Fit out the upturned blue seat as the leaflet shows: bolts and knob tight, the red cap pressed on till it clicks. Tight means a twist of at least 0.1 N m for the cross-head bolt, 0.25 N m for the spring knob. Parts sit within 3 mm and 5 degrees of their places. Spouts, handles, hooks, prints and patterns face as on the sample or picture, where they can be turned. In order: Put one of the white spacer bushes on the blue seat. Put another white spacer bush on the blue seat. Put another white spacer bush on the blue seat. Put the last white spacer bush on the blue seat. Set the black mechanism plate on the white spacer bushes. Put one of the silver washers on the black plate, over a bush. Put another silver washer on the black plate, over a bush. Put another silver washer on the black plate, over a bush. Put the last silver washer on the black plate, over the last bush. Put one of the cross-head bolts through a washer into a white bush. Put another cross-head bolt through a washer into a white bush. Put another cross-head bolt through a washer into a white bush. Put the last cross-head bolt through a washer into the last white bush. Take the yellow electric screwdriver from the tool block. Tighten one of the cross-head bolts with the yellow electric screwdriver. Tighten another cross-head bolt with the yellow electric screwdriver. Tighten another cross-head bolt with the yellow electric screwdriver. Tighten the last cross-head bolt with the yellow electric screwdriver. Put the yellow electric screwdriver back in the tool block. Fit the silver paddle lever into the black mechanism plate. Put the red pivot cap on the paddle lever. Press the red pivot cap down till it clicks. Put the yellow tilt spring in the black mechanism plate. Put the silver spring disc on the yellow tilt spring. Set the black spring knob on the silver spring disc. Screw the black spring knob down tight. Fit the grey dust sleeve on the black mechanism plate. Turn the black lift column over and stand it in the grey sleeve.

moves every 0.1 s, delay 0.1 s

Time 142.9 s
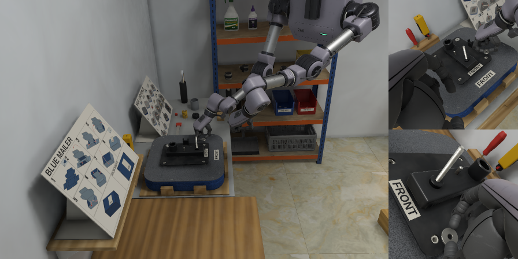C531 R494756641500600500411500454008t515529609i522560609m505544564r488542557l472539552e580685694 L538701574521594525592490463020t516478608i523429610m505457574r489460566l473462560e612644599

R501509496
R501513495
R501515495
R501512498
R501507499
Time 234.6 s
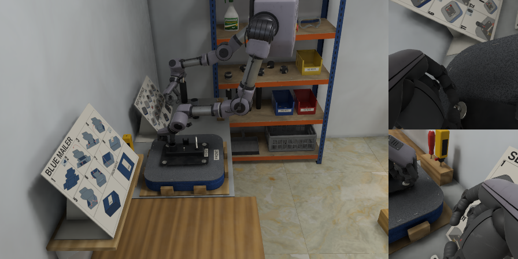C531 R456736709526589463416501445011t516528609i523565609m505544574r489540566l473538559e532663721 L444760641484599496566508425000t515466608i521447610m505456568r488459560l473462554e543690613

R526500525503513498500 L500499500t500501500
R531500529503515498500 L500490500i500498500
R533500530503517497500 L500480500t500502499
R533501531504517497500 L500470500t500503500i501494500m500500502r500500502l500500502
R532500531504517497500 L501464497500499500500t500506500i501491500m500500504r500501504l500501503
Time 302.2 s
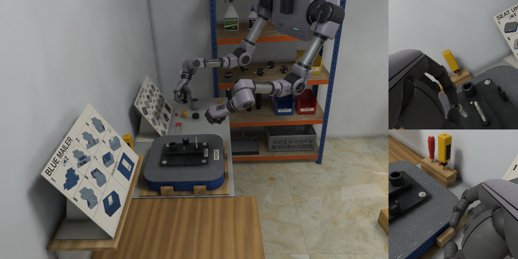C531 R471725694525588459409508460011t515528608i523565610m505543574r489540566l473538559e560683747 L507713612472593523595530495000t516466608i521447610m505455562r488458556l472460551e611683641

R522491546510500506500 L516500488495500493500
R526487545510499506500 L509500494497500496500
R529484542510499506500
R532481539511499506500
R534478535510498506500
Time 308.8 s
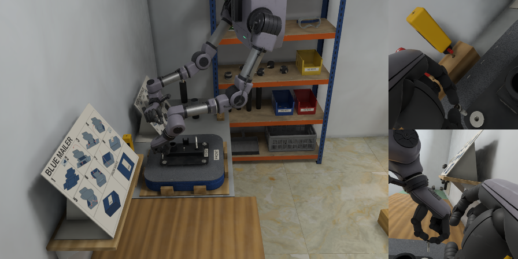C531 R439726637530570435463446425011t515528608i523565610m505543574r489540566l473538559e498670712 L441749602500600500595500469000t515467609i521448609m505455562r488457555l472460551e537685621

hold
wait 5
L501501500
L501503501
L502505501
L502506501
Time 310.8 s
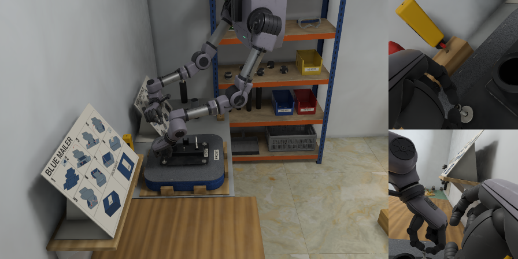C531 R439726637530570435463446425011t515528608i523565610m505543574r489540566l473538559e498670712 L443755603500600500595500469000t515467609i521448609m505455562r488457555l472460551e537685622

L500503500
L500503500500500499500
L500503499501500499500
L499504499503500497500t502494497i500504498
L498505498504500495500
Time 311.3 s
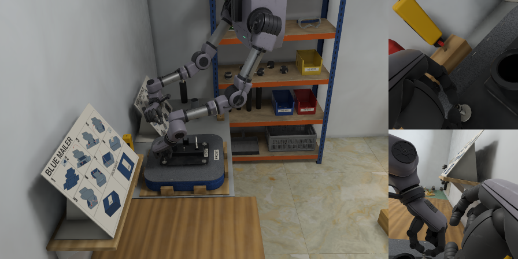C531 R439726637530570435463446425011t515528608i523565610m505543574r489540566l473538559e498670712 L443757603501600501595499469000t515467609i521448609m505455562r488457555l472460551e536684621

L496504498505500494500
R500500500 L498504498505500493500
L499504498504500495500
L499505499502500497500
L500505500
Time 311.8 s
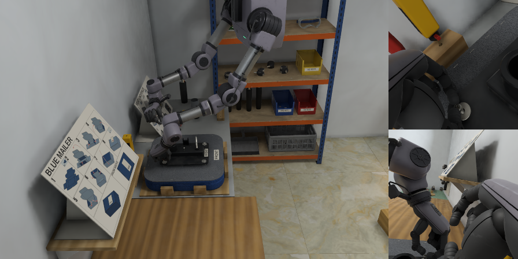C531 R439726637530570435463446425011t515528608i523565610m505543574r489540566l473538559e498670712 L442759603511599509595492469000t516467608i521447610m505455562r488457555l472460551e528679617

L500504501
L500503500
hold
L500500500
hold
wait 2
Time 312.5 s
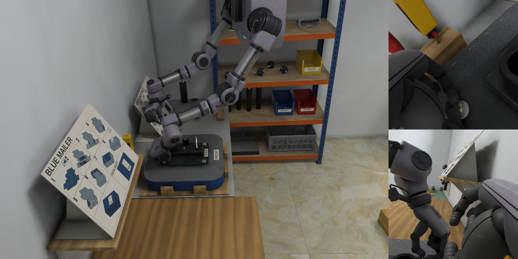C531 R439726637530570435463446425011t515528608i523565610m505543574r489540566l473538559e498670712 L442761603512599509595491469000t516467608i521447610m505455562r488457555l472460551e526678617

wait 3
Rt507504502i500505503m500500503
Rt529518502i502522509m500502520r500499510l500499503
Rt545536493i505555503m500537549r500512538l500501519
Rt541552478i506562491m500590538r496557553l494530543
Rt516557466i505551479m500606504r492598525l485574530
Rt495543471r492586497l483580505
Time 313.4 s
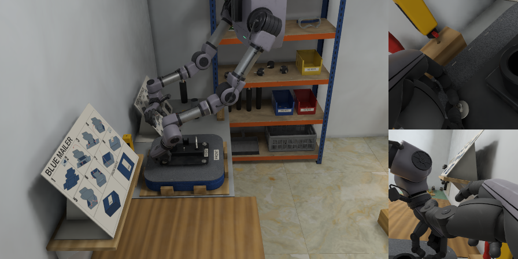C531 R439726637530570435463446425029t567570598i528625612m505603627r487571618l471550595e498670712 L442761603512599509595491469000t516467608i521447610m505455562r488457555l472460551e526678617

Rt491521485i501510491
Rt491507497i500497504m500503496r499511491
Rt497492507i497471522m500470518r501488508l500501499
Rt492477512i493438529m500418515r505446516l506472515
Rt482463511i492419519m500403481r508411490l514432506
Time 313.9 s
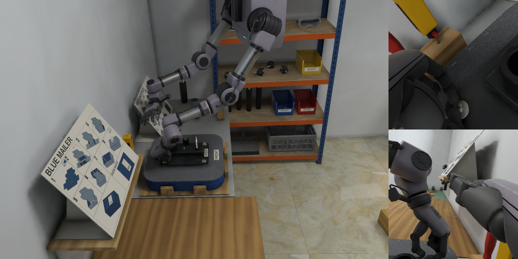C531 R439726637530570435463446425024t558600578i529633608m505645610r481635606l456619588e498670712 L442761603512599509595491469000t516467608i521447610m505455562r488457555l472460551e526678617

Rt470455501i494433503m500428452r506422457l515425477
Rt472464497i497464496m500470457r503457452l510449459
Rt483480494l503483466
Rt491492495i500499500m500498494r500498493
Rt493496496i500503501m500500498r500500494l500500495 Lt500495498
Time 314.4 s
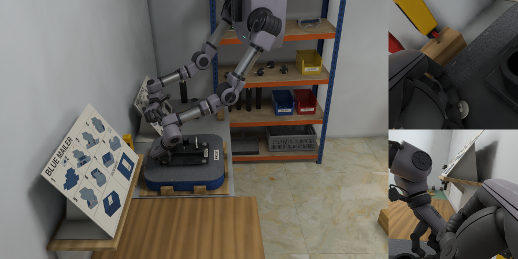C531 R439726637530570435463446425000t531549586i520543623m505544576r489540572l473537565e498670712 L442761603512599509595491469000t516467608i521447610m505455562r488457555l472460551e526678617

R504502506501501500500i500504501 Lt500498499i500502499
R509505516503502501500t493497496i500505502 Lt500501500i500499500
R516509526505503501500t495498497i501506502
R519511533506504501500t497499497 Lt500501500
R523514538507505501500 L500493500t500503500i501495500m500501503r500501503l500501502
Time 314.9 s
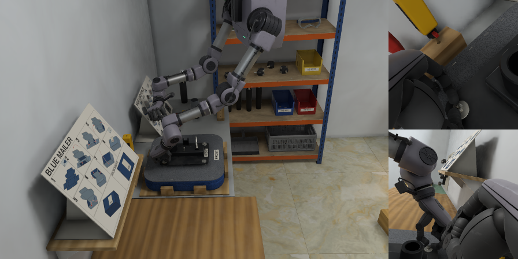C531 R443729645527574438461449423000t524544582i520546624m505544574r489540566l473537560e508678714 L442761603512599509595491469002t516467608i521447610m505455562r488457555l472460551e526678617

R525515542507505501500i500500501 L501483500t500505500i501492500m500501505r500501505l500501504
R525515543508505501500t499500500 L507477493500498500500t500507500i501490500m500502507r500503506l500501504
R525514543508505501500 L514478483499494499500i501492500m500501507r500502506l500501505
R526515543508505501500 L522478473498490499500t500502500m500500506r500501505l500501504
R526516544508505501500 L528478469497488500500r500500504l500501503
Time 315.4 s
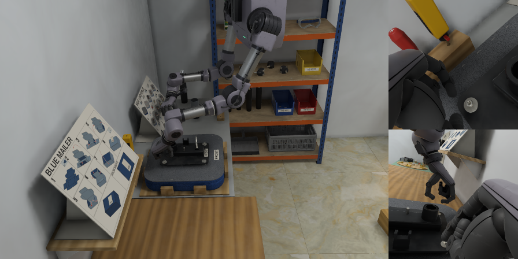C531 R457737668519582447454460421000t521544580i520547624m505544574r489540566l473537560e532690725 L446751598512599508596491475013t516474608i522436609m505457571r489460563l473462557e533682616

R525515543508505502500 L531477472497488500500t500498500m500500502
R526515544508505502500 L532474474497489500500m500500501l500500501
R526515544508505501500 L533472478497489500500m500500501
R525516544508505501500 L534469482497489501500
R525516544508505501500 L534466488497490501500
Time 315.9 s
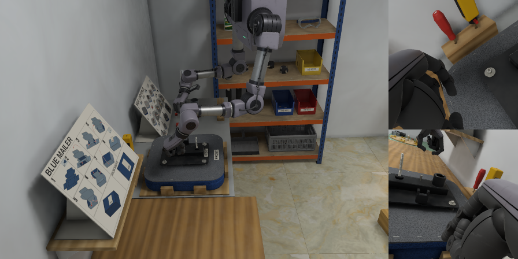C531 R471745692513590458447471421000t521544580i520547624m505544574r489540566l473537560e552693740 L462737583509599505600491497012t516473608i523435609m505457574r489460566l473462559e554688610

R525515543508505501500 L534466493497491501500
R525515543509505502500 L533464497498492502500
R526516544509505502500 L533463501498493502500
R526516543508506501500 L532464505498493502500
R525515543508506501500 L529465509499494503500
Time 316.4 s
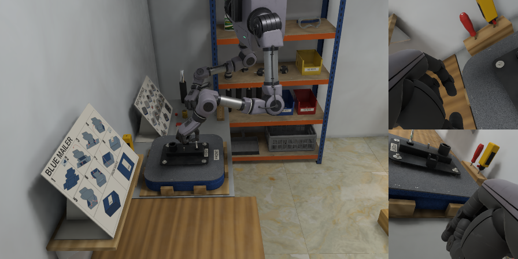C531 R485754715507596472440482422000t521544580i520547624m505544574r489540566l473537560e569688757 L480717580505600501599495513012t516472608i523435609m505457574r489460566l473462559e576688602

R525515543508505502500 L525469511500496502500
R525515542508505502500 L521474509500497502500
R525516544509505502500 L516480508500497502500
R525516543509505501500 L511487506
R524515542508505501500 L506493504
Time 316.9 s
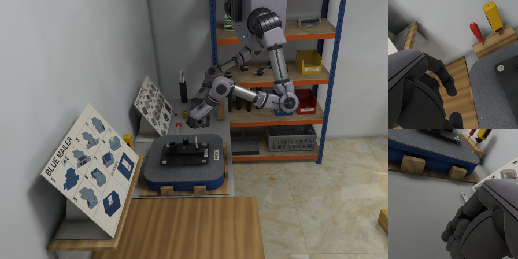C531 R500762739503599486433492427000t521544580i520547624m505544574r489540566l473537560e582678774 L492703585500600500598500520012t516472608i523435609m505457574r489460566l473462559e591684597

R523514541508505502500
R521513535507505502500
R517511530506504501500
R512508521504503501500
R508505515503502501500
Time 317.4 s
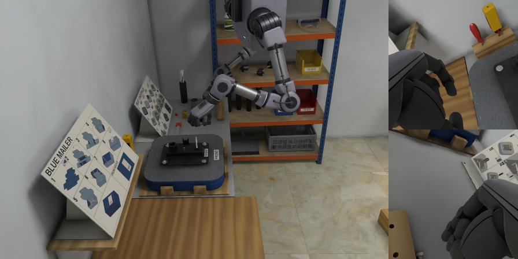C531 R511769758500600498427499432000t521544580i520547624m505544574r489540566l473537560e588669783 L493702585500600501598500520012t516472608i523435609m505457574r489460566l473462559e592683596

R505503508502501500500
hold
hold
L500499500
hold
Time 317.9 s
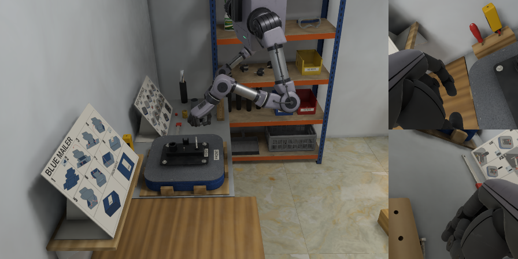C531 R512770761500600500426500433000t521544580i520547624m505544574r489540566l473537560e589667785 L493702585500600500598500520012t516472608i523435609m505457574r489460566l473462559e592684596

hold
R501505498
R503510497
R504514496
R505516497
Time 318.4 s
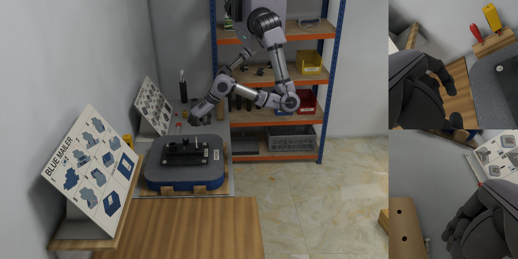C531 R513772760500600500426500433000t521544580i520547624m505544574r489540566l473537560e589669783 L493702585500600500598500520012t516472608i523435609m505457574r489460566l473462559e592683596

R504518497
R502518498
R501513499
R500506500
R501503501i500500501
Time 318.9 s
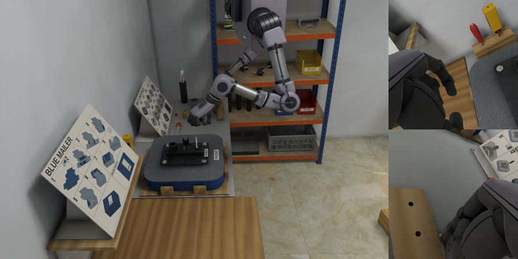C531 R514780759500600500426500433000t521544580i520545624m505544574r489540566l473537560e587673778 L493702585500600500598500520012t516472608i523435609m505457574r489460566l473462559e592683596

Ri500501501
Ri500501500
Ri500502501
hold
Ri500502501
hold
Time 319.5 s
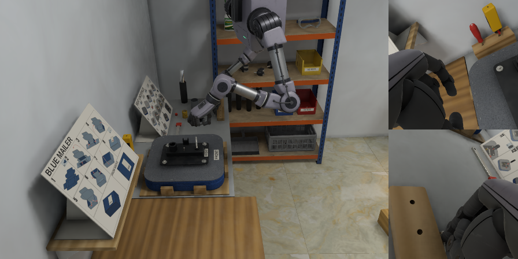C531 R515781759500600500426500433000t521544580i520546624m505544574r489540566l473537560e587674778 L493702586500600501598500520012t516472608i523435609m505457574r489460566l473462559e592683596

R500501500
R500502500
hold
R500501497
R500501494
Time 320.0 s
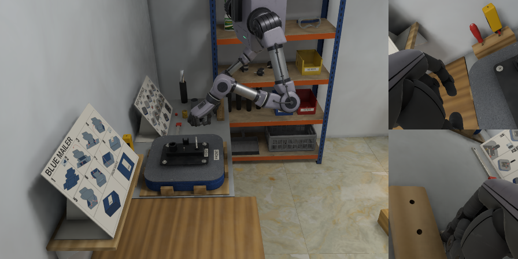C531 R514781759500600500426500433000t521544580i520546624m505544574r489540566l473537560e586674778 L493702586500600500598500520012t516472608i523435609m505457574r489460566l473462559e592683596

R499502492i500503501
R498502491
R498503491i500505502
R499503491 L500500499
R499503491
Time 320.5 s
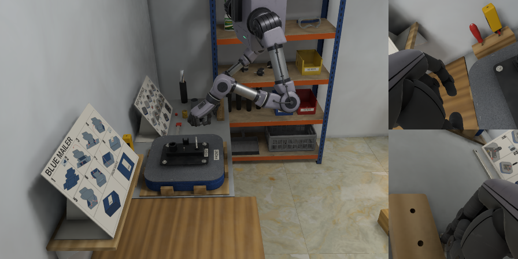C531 R513781756500600500426500433000t521544581i520543623m505544574r489540566l473537560e587675775 L493702586500600501598500520012t516472608i523435609m505457574r489460566l473462559e592683596

R499503490i501508503
R499503490i501509503
R499503490i501510503
R500503491
R499501492i500503501
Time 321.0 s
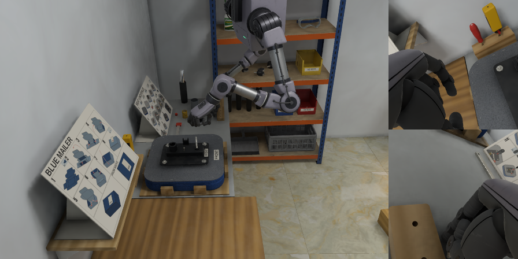C531 R513782751500600500426500433000t521544581i520547625m505544574r489540566l473537560e587677771 L493702585500600500598500520012t516472608i523435609m505457574r489460566l473462559e592683596

R498500493i500501500
R498501492i500499500
R498501492
R499501493
R499501493
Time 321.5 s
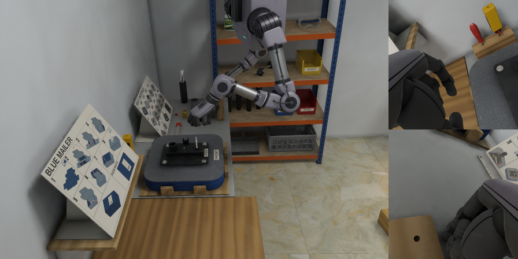C531 R512782747500600500426500433000t521544581i520547624m505544574r489540566l473537560e587679767 L493702585500600500598500520012t516472608i523435609m505457574r489460566l473462559e592683596

R499502492
R499502492
R499502492
R499502492
R499502492
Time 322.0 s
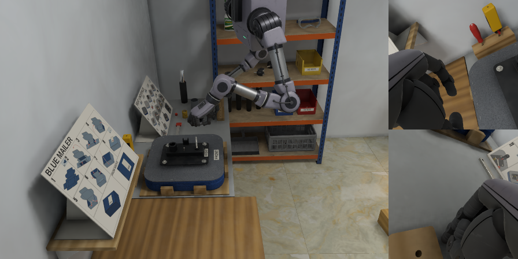C531 R511783743500600500426500433000t521544581i520543623m505544574r489540566l473537560e587680763 L493702586500600501598500520012t516472608i523435609m505457574r489460566l473462559e592683596

R499503492i500505502
R499503492
R500503491i501507503
R500503490i501508503
R500503491i501509503
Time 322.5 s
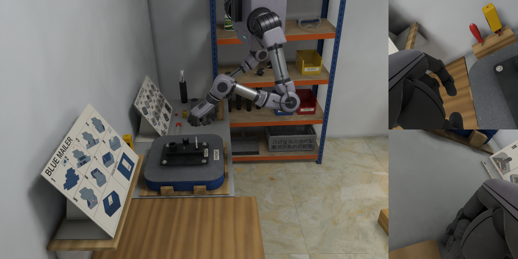C531 R510783739500600500426500433000t521544581i520541622m505544574r489540566l473537560e587681759 L493702586500600501598500520012t516472608i523435609m505457574r489460566l473462559e592683596

R499503491i501510504
R499503490i501512504
R499503490i501512504
R500504493i501510504
Ri501510504
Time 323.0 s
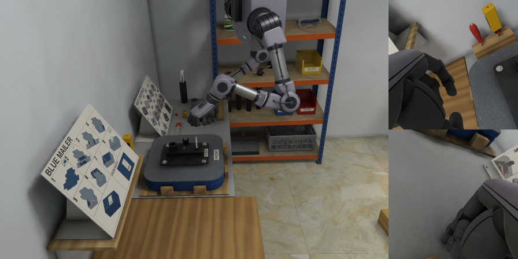C531 R509783736500600500426500433000t521543581i520543623m505544574r489540566l473537560e587682755 L493702586500600501598500520012t516472608i523435609m505457574r489460566l473462559e592683596

Ri501512504
Ri501515505
hold
R501502498i501515505
R501499498i501515505
R500494498i501514504
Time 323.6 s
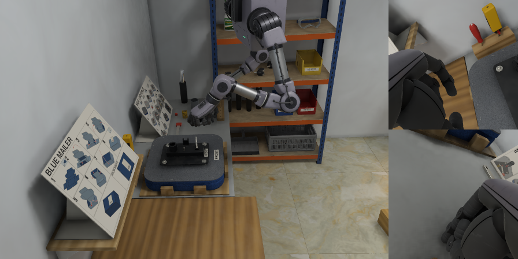C531 R509783735500600500426500433000t521544581i520546624m505544574r489540566l473537560e587682755 L493702586500600501598500520012t516472608i523435609m505457574r489460566l473462559e592683596

R499488500i501511503
R498483503i500498499
R497481505i499493498
R496484504i499493498
R497488503i500496499
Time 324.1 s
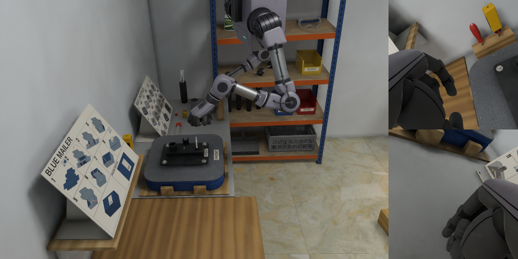C531 R509776736500600500426500433000t521544581i521553626m505544574r489540566l473537560e590680757 L493702585500600501598500520012t516472608i523435609m505457574r489460566l473462559e592683596

R499493502i500497499
hold
hold
Ri500499500
hold
R498493501500501500500
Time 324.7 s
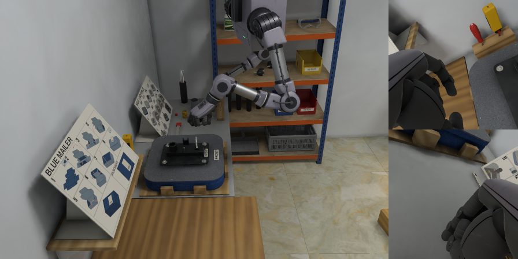C531 R508773737500600500426500433000t521544581i520548625m505544574r489540566l473537560e591679758 L493702585500600500598500520012t516472608i523435609m505457574r489460566l473462559e592683596

R497483502500502500500
R492476506500506500500
R485475510500511500500
R479482514500514500500
R477491516500515500500
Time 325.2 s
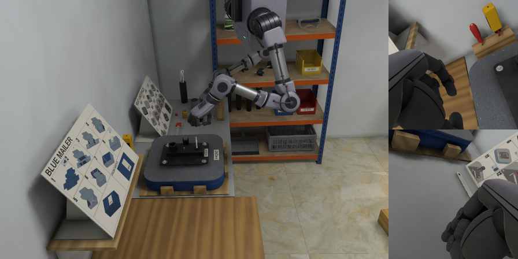C531 R504764739500600500420500440000t521544581i520546624m505544574r489540566l473537560e593677761 L493702585500600501598500520012t516472608i523435609m505457574r489460566l473462559e592683596

R477498516500516500500
R476500515500517500500
R478500515500516500500
R479500514501514500500
R484501511501511500500
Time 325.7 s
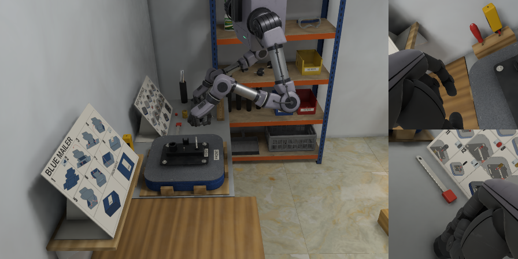C531 R491761749501600499405500468000t521544581i520546624m505544574r489540566l473537560e587680763 L493702585500600500598500520012t516472608i523435609m505457574r489460566l473462559e592683596

R487500508500509501500
R493500505500505501500
hold
hold
hold
hold
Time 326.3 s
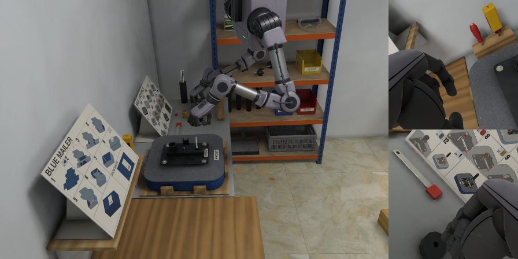C531 R486761752500600500402500479000t521544581i520546624m505544574r489540566l473537560e584681763 L493702585500600500598500520012t516472608i523435609m505457574r489460566l473462559e592683596

hold
R501500500
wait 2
R500501500
hold
R500500500
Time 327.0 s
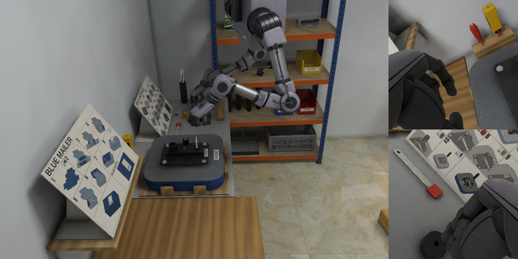C531 R487762752500600500402500479000t521544581i520546624m505544574r489540566l473537560e584681763 L493702585500600500598500520012t516472608i523435609m505457574r489460566l473462559e592683596

B500504494
B500512482
B501522467
B501531454
B502539442
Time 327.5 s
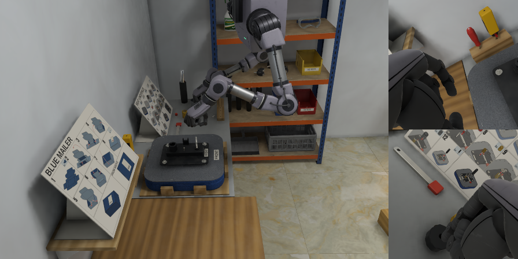C531 R491761752500600500401500484000t521544581i520546624m505544574r489540566l473537560e589681758 L489702585500600500599500515012t516472608i523435609m505457574r489460566l473462559e588684591

B502545434
B503549428
B503549426
B503548427
B503544434
